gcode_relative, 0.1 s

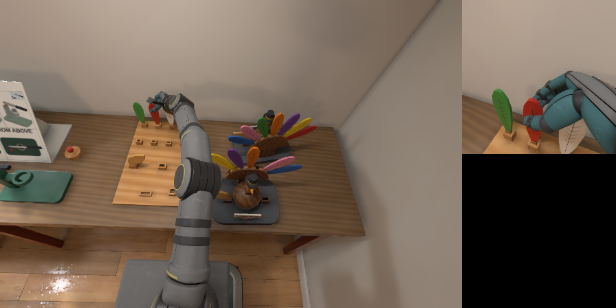R 708 211 136, 1 71 -71, 100 -1 0, 21, tips 12 23 105, 17 57 105, 4 57 106. Base. Camera 108 -62 770, 53 -5 -85, 1 -100 6

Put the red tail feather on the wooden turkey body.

G91 G1 X0.0 Y0.0 Z0.0 A0.0 B0.0 C0.0 S6.3
M100 (thumb) 0.0 2.0 0.0
M100 (index) 1.0 -2.0 0.0
M100 (middle) 0.0 -4.0 0.0
